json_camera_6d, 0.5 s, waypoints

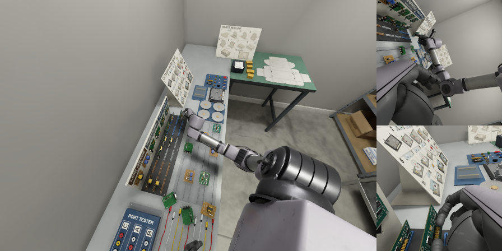R -46 -67 914, -65 21 73, 36 -76 54, 11, tips 15 27 108, 22 62 109, 5 45 63, -12 43 56, -28 40 51. L 51 448 390, 92 -39 -1, 28 69 -67, 96, tips 15 12 123, 26 -105 124, 5 -106 125, -16 -106 122, -40 -102 103. Base. Head -57 57. Camera 805, 0 -54 -84
{"right": {"position": [-0.046, -0.067, 0.914], "rotation": [-0.673, -0.614, -0.413, 0.362, -0.760, 0.540], "gripper": 0.011, "thumb": [0.015, 0.027, 0.108], "index": [0.022, 0.062, 0.109], "middle": [0.005, 0.045, 0.063], "ring": [-0.012, 0.043, 0.056], "little": [-0.028, 0.040, 0.051]}, "left": {"position": [0.051, 0.448, 0.390], "rotation": [-0.267, -0.613, -0.744, 0.281, 0.689, -0.668], "gripper": 0.096, "thumb": [0.015, 0.012, 0.123], "index": [0.026, -0.105, 0.124], "middle": [0.005, -0.106, 0.125], "ring": [-0.016, -0.106, 0.122], "little": [-0.040, -0.102, 0.103]}, "base": [0.000, 0.000, 0.000], "head": [-0.999, 0.999]}

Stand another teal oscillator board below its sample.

{"right": {"position": [-0.064, -0.068, 0.918], "rotation": [-0.517, -0.648, -0.559, 0.344, -0.756, 0.557], "gripper": 0.000, "thumb": [0.017, 0.038, 0.104], "index": [0.021, 0.052, 0.104], "middle": [0.005, 0.045, 0.063], "ring": [-0.012, 0.043, 0.056], "little": [-0.027, 0.039, 0.052]}, "left": {"position": [0.051, 0.448, 0.390], "rotation": [-0.267, -0.612, -0.744, 0.281, 0.689, -0.668], "gripper": 0.096, "thumb": [0.015, 0.012, 0.123], "index": [0.026, -0.105, 0.124], "middle": [0.005, -0.106, 0.125], "ring": [-0.016, -0.106, 0.122], "little": [-0.040, -0.102, 0.103]}, "base": [0.000, 0.000, 0.000], "head": [-0.999, 0.999]}
